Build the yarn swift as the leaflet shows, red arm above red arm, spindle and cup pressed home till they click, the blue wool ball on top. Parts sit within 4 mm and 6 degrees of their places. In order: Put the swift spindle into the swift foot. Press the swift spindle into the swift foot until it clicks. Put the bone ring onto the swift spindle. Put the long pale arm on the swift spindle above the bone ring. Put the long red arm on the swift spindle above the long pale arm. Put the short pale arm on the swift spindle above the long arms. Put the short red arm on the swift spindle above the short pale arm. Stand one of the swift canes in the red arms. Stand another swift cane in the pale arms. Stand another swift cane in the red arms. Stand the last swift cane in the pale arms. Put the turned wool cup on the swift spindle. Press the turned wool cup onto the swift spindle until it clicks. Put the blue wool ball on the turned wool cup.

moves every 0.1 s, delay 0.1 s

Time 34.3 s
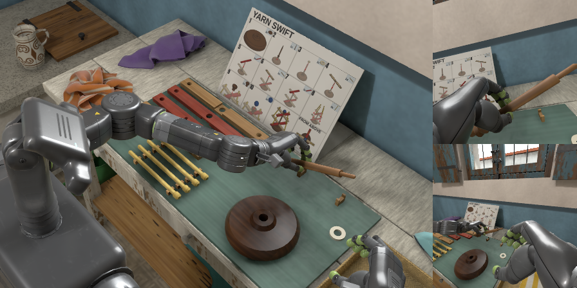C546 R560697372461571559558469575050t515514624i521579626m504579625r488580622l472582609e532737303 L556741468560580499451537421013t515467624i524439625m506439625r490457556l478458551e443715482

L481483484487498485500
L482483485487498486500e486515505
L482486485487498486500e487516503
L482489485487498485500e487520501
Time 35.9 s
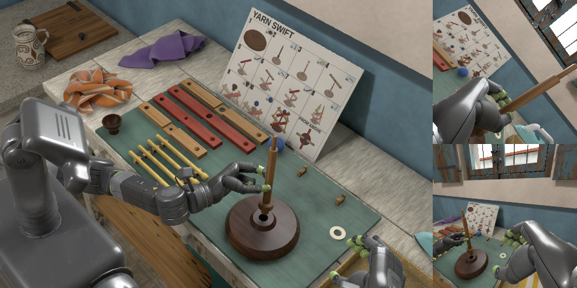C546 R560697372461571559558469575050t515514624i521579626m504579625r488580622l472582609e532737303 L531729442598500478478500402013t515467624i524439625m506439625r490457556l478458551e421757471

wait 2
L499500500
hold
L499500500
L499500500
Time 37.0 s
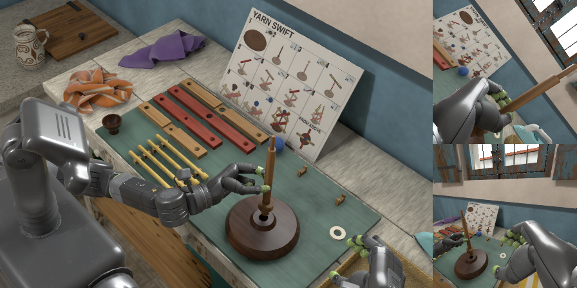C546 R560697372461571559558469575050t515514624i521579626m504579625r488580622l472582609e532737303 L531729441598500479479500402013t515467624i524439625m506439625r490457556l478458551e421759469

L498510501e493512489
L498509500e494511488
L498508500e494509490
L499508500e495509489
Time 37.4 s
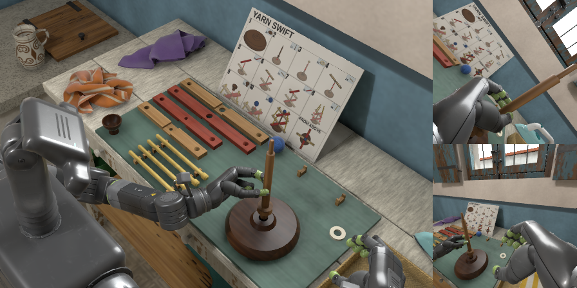C546 R560697372461571559558469575050t515514624i521579626m504579625r488580622l472582609e532737303 L531733441598500479479499402013t515467624i524439625m506439625r490457556l478458551e418762466

L499509501e494510489
L499511501e494509489
L499512500e494507492
L499511500
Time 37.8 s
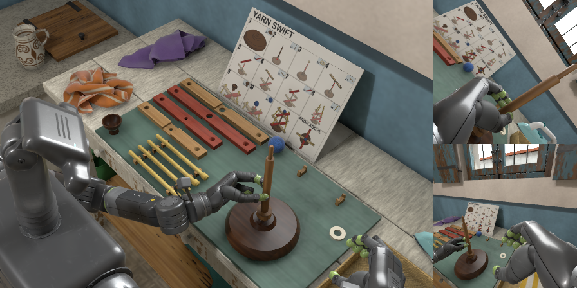C546 R560697372461571559558469575050t515514624i521579626m504579625r488580622l472582609e532737303 L531738442598500479479499402013t515467624i524439625m506439625r490457556l478458551e415766462

L499507500
hold
L499500500
hold
hold
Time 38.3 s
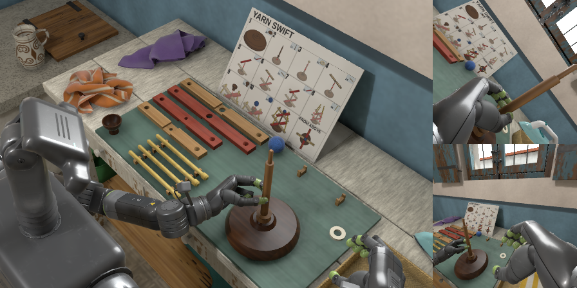C546 R560697372461571559558469575050t515514624i521579626m504579625r488580622l472582609e532737303 L531740441598500479479499402013t515467624i524439625m506439625r490457556l478458551e414768461

Lt502488497i499507498m500506498
Lt499500500i500501500m500501500
Lt500501500i500499500m500499500
Lt500501500i500498500m500498500
Lt500501500i500498500m500498500
Lt500502500i500497500m500497500
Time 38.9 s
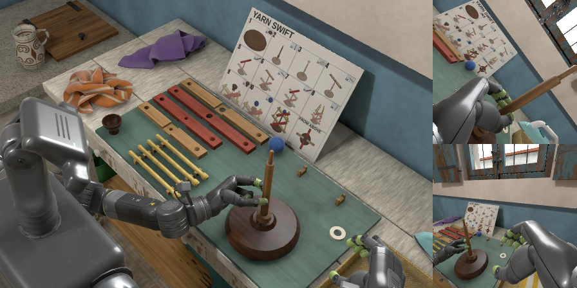C546 R560697372461571559558469575050t515514624i521579626m504579625r488580622l472582609e532737303 L531741441598500479479499402017t515469624i524437626m507437625r490457556l478458551e414768460

Lt500507500i500494500m500494500r500502504l500502503
Lt500506500r500501504l500501503
Lr500502507l501502506
Ll500500504
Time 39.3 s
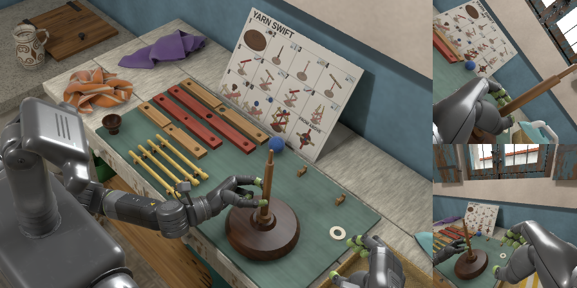C546 R560697372461571559558469575050t515514624i521579626m504579625r488580622l472582609e532737303 L531741441598500479479499402028t515474625i524432626m507432625r490458559l478459553e414768460

Lr500500504l500500503
Lr500500502l500500502
Lr500500502
hold
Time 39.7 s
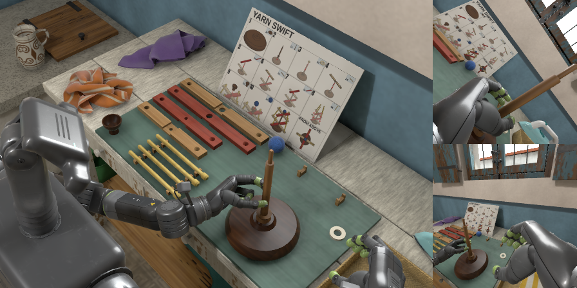C546 R560697372461571559558469575050t515514624i521579626m504579625r488580622l472582609e532737303 L531741441598500479479499402030t515476624i524431626m507430626r490459564l478460558e414768460

Lr500500502l501500501
Lr500501501
hold
Ll500501501
hold
L499499501
L499498501
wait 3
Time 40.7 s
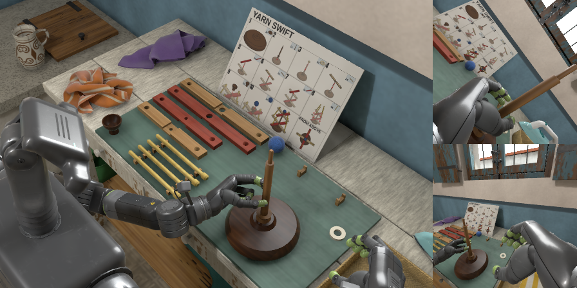C546 R560697372461571559558469575050t515514624i521579626m504579625r488580622l472582609e532737303 L531740442598500479479499402030t515476624i524431626m507430626r490460566l479461560e414767461

L500488501504501507500t500505500i499495500m500495500
L500478501509502513500t500510500i499489500m500490500
L500471501512503517500t500515500i500485500m500485500e525472525
L500473501512503517500t500518500i500483500m500483500e527469524
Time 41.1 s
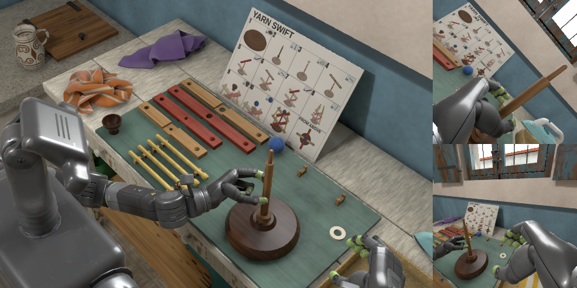C546 R560697372461571559558469575050t515514624i521579626m504579625r488580622l472582609e532737303 L531735442597513477477504403044t515482625i523423626m507424626r490460566l479461560e417764464

L501472500512503517500t500519500i500483500m500482500e529467521
L501472500512503517500t500519499i500482499m500482499e530466516
L501472499512503517500t500516498i500485498m500484499e530465513
L500471499512503516500e530462511
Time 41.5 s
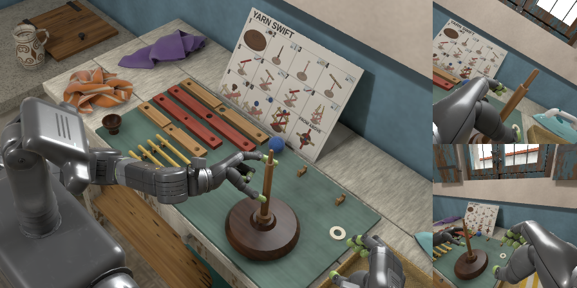C546 R560697372461571559558469575050t515514624i521579626m504579625r488580622l472582609e532737303 L531726442589539478471514405090t515505624i524401626m507401625r490460566l479461560e428751473

L500472499512503516500i500496499
L501472500512503517500
L501472500512503517500
L501473499512503517500e525456501
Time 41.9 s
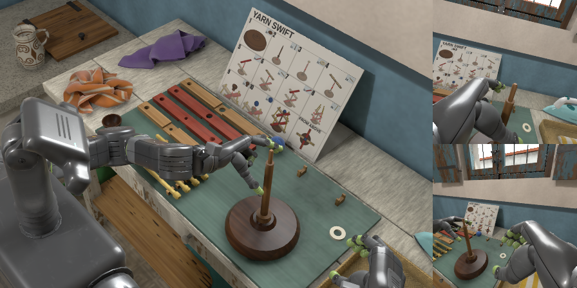C546 R560697372461571559558469575050t515514624i521579626m504579625r488580622l472582609e532737303 L532716441576562483462521410096t515512623i524394624m507394625r490460566l479461560e439736477

L502477499512503516500e521449503
L503482499512503516500e515443506
L503490500512502516500e511443505
L504494501512502517500e508445502
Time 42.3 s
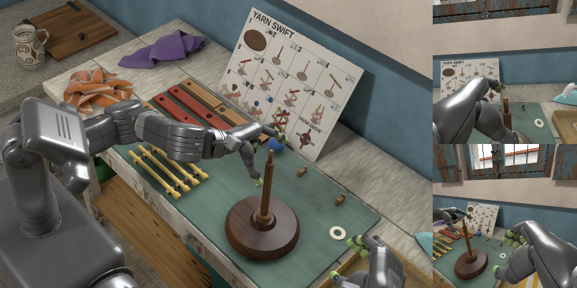C546 R560697372461571559558469575050t515514624i521579626m504579625r488580622l472582609e532737303 L532708441559580492453526416096t515512623i524394624m507394625r490460566l479461560e447716478

L505498501512503517500e508449496
L505498501512503517500e507451493
L505499501512503516500e507456489
L505499501512503516500e510466484
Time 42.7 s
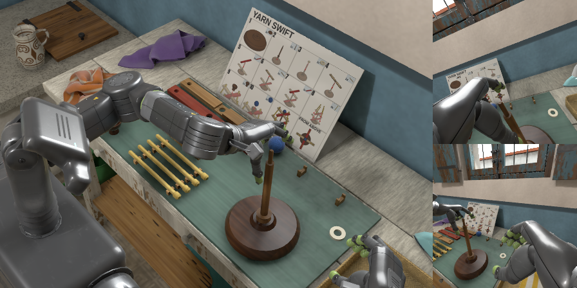C546 R560697372461571559558469575050t515514624i521579626m504579625r488580622l472582609e532737303 L534709442538592505444527422096t515512623i524394624m507394625r490460566l479461560e450696478

L504502500511503516500e511479483
L503508500510502514500e511484483
L502514500507502509500e506487489
L500518500e502495496
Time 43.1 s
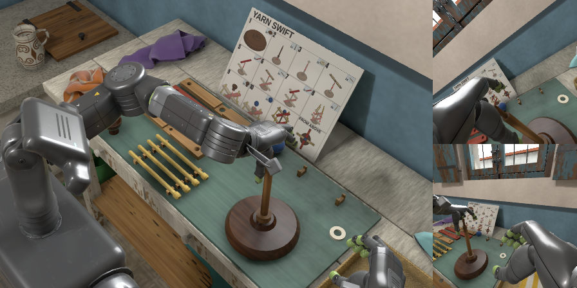C546 R560697372461571559558469575050t515514624i521579626m504579625r488580622l472582609e532737303 L536711443519597518436526428096t515512623i524394624m507394625r490460566l479461560e454685472

L498513500e501504500
L498505500e502504499
hold
L499499500
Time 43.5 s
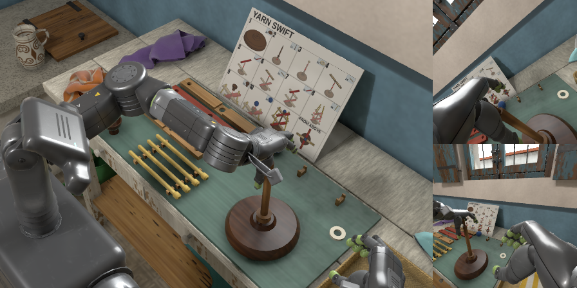C546 R560697372461571559558469575050t515514624i521579626m504579625r488580622l472582609e532737303 L536716443517597519435526429096t515512623i524394624m507394625r490460566l479461560e454684472

hold
hold
L498505500
L498512500
L499513500
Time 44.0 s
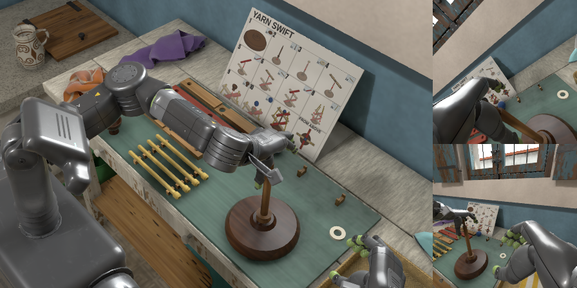C546 R560697372461571559558469575050t515514624i521579626m504579625r488580622l472582609e532737303 L536716443518597519435526429096t515512623i524394624m507394625r490460566l479461560e454685472

L499510500
L499507500
L498506500
L498508500
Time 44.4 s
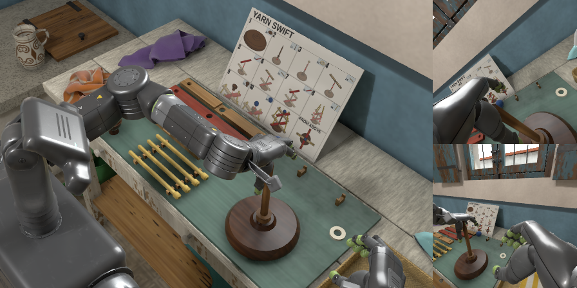C546 R560697372461571559558469575050t515514624i521579626m504579625r488580622l472582609e532737303 L536721443518597519435526429096t515512623i524394624m507394625r490460566l479461560e454688472

L498510500
L499512501
L499514501
L499514500500500501500
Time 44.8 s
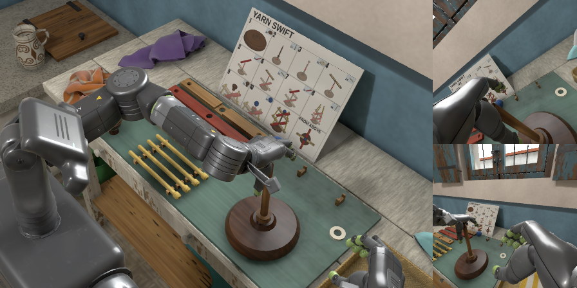C546 R560697372461571559558469575050t515514624i521579626m504579625r488580622l472582609e532737303 L536722443518596519435526429096t515512623i524394624m507394625r490460566l479461560e454688472

L499512499
L499505499
L499497499
L499486500e501488496
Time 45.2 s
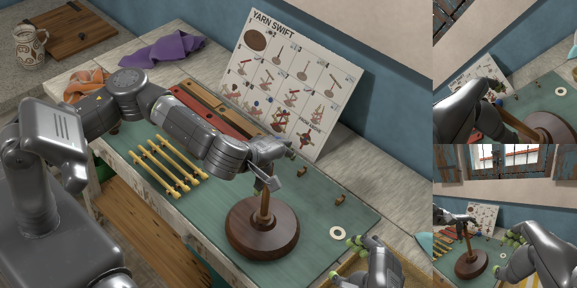C546 R560697372461571559558469575050t515514624i521579626m504579625r488580622l472582609e532737303 L535722443517597518435525428096t515512623i524394624m507394625r490460566l479461560e454689472

L499473499
L496456498e498473494
Re500500500 L492446497e494460492
L489440497e490454491
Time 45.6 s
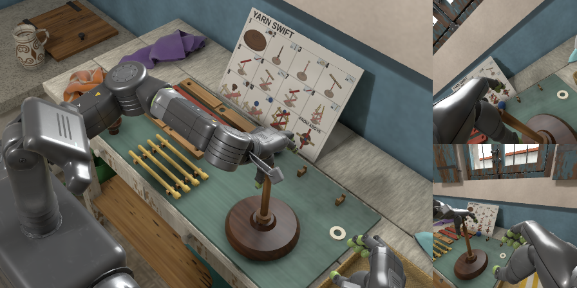C546 R560697372461571559558469575050t515514624i521579626m504579625r488580622l472582609e532737303 L536713443517597518435525429096t515512623i524394624m507394625r490460566l479461560e454682471

L489444497e487453489
L492464497e491469491
L496485499
hold
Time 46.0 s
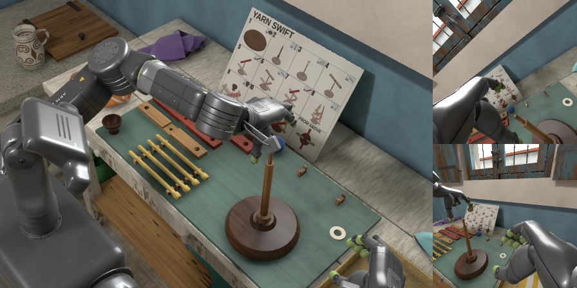C546 R560697372461571559558469575050t515514624i521579626m504579625r488580622l472582609e532737303 L532692441518597519435526429096t515512623i524394624m507394625r490460566l479461560e449665468

hold
hold
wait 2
L498499500
Rt500499500i500502500m500499499
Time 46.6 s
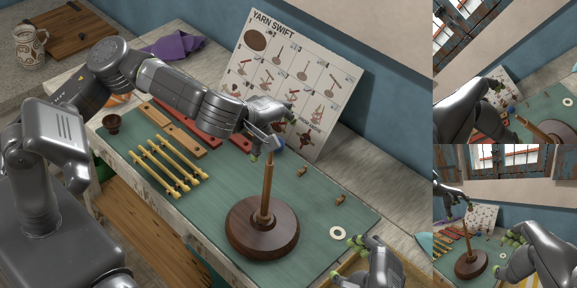C546 R560697372461571559558469575050t515514624i521579626m504579625r488580622l472582609e532737303 L532691441517597519435526429096t515512623i524394624m507394625r490460566l479461560e449665468

Rt500493501i499509501m500487493r500492498l500498500
Rt500484501i496518501m501471477r500476487l503481497
Rt500478499i495520499m502467459r502461464l506461480
Rt500481498i495517497m501479462r502470455l506460459
Rr502485463l503477457
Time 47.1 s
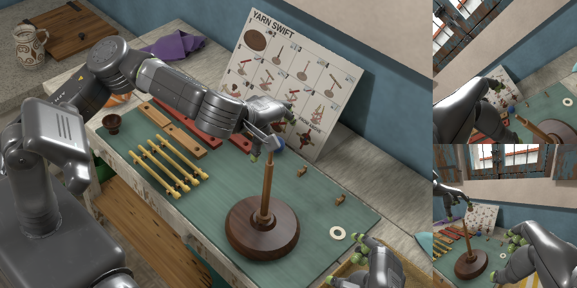C546 R560697372461571559558469575060t515499625i518597627m505551602r488555607l476561605e532737303 L532692441517597519435526429096t515512623i524394624m507394625r490460566l479461560e449665468

Ri499505498m501498491l500496473
Rm501500494l500501489
Rr500500495l501501496
Rl501500497
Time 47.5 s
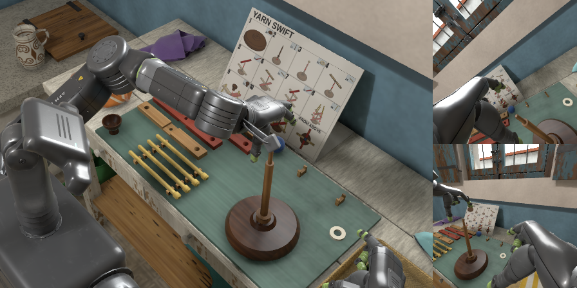C546 R560697372461571559558469575071t515488623i515605624m506543577r490540571l478539563e532737303 L532692441517597519435526429096t515512623i524394624m507394625r490460566l479461560e449665468

hold
hold
hold
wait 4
R504508519495499496500t500510501i500488502 L493498522499500501500t500489501i500509501m500507500
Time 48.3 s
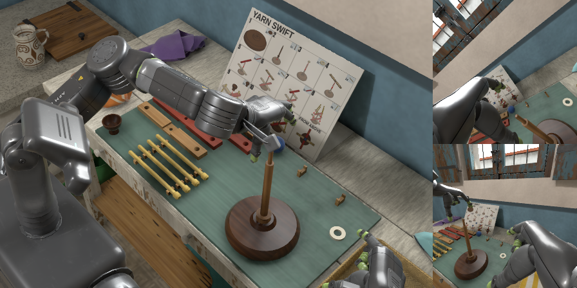C546 R560697372461571559558469575072t515488623i515605624m507544575r490540567l479539560e532737303 L532692441517597519435526429096t515512623i524394624m507394625r490460566l479461560e449665468

R509518537490498492500t500515501i500483499 L488497543498501502500t500484501i500515501m500512500
R511523549487497490500t500515499i500484496 L484496557497501502500t500484501i500514501m500513501
R512523550487498490500t500511493i500488488 L484497557497501502500t500487500i500512500m500513500
R513524547488498490500t501511487i501490485e516488522 L485497555498501502500t500486500i500512500m500512500e472506526
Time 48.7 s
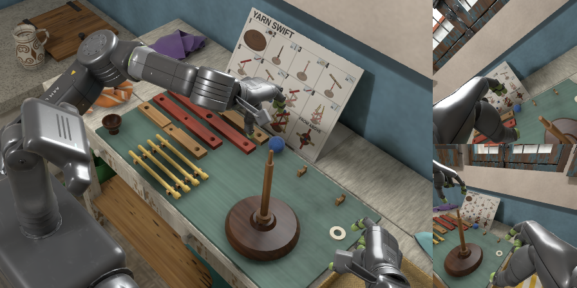C546 R564705386467582547552474581047t515504624i515587622m507544575r490540567l479539560e535732304 L528691458515598516434522429074t515496624i524409625m507406625r490460566l479461560e442667476

R513526545489498490500t501510485i500496493 L486500553498501503500t500488500i500511500m500512500e472506523
R511529544489498491500t500505491i500497494 L485505553498501502500t500495500i500505500m500511500
R510531542489498491500t499502497i499499499 L485512551498501502500t500497500i500505500m500505500
R509534540490498491500t500506500i501493498m500500498r500501498l500500499 L486519550498501502500t500502500i500501500m500501500
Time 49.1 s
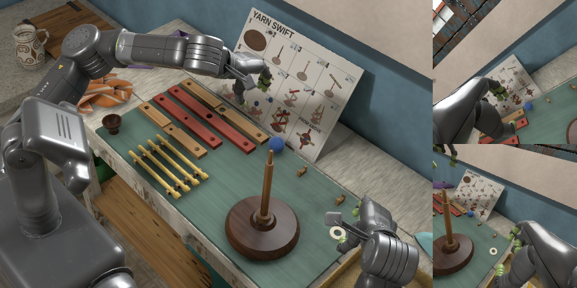C546 R570716403476592532547482586032t516514609i515579610m507544575r490540567l479539560e541729315 L522692479512598513432517429049t515485624i524420626m507421625r490460566l479461560e431671487

R509538538490498492500t500502500i500498500m500500499r500500499l500500499 L486525547498501502500t500494500i500504500m500502500l500500499
R508541534491499493500t501507498i501494498m500500498r500501498l500500498 L487531543498501502500t500499500i500501500l501500500
R507543531492499493500t501511495i502491495m500500497r500500497l500500497 L488534541t500493499i500504499m500504499e479520514
R507544529493499493500t500497498i500503499m500500501r500500501l500500501 L488535540499500501500t500501500i500501500m500501500
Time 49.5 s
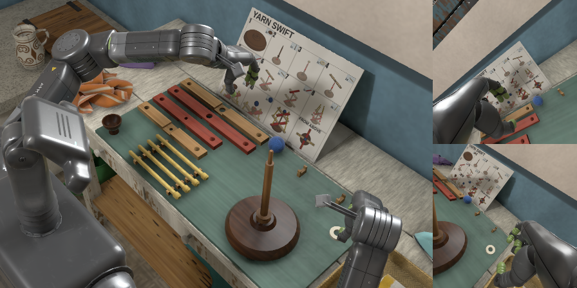C546 R574733417485597519543489590024t516520608i516574608m507544573r490540565l479539558e544731327 L517704498509599509430513430044t515482624i524424625m507423625r490460566l479461559e421679494

R507544529493498493500 L488535540498500502500i500499500
R507544529493498493500r500500502l500500502 L488536540498501502500
R506545529492499493500 L489537541498501501500i500499500
R506544529492499494500 L488536541498501501500
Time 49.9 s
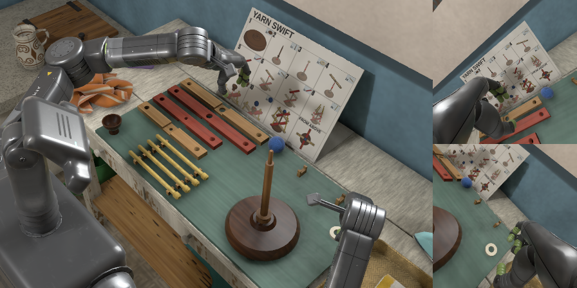C546 R578751429494599508540495592030t516516607i516578608m507544574r490540566l478539559e543736337 L512718514507600507429510430044t515482624i524424625m507424625r490460566l479461559e414688498

R506541527493498494500 L488536541
R504527518496499496500 L488536540499501502500e494516503
L489535539499501502500e496514501
L489534539498500502500e501515500
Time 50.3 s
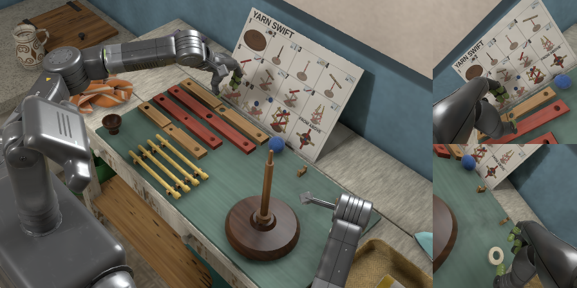C546 R580765438500600500538501592031t516515607i516578608m507544574r490540566l478539559e541739347 L508734531504600504428506431044t515483624i524423625m507424625r490460566l479461559e410696500

R499498498500500499500 L488536540498500501500e502517499
L489537540499501501500
L490535540499501501500
L490536540499501502500
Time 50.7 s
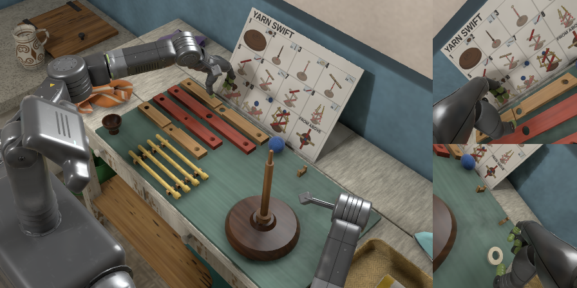C546 R580765438501600500538500592031t516515607i516578608m507544574r490540566l478539559e541739347 L503749547502600502427502431044t515483624i524423625m507424625r490460566l479461559e410702500

L490533537499500501500
R499499499 L493521523500500501500
L497507508500500500500
hold
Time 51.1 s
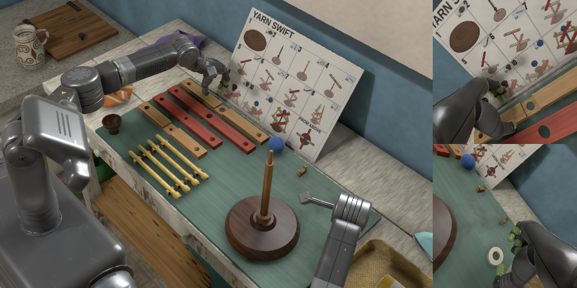C546 R580765438501600500538500592031t516515607i516578608m507544574r490540566l478539559e541739347 L500760560500600499427500432044t515483624i524423625m507424625r490460566l479461559e418708498

hold
hold
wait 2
R500499499 L499498497
hold
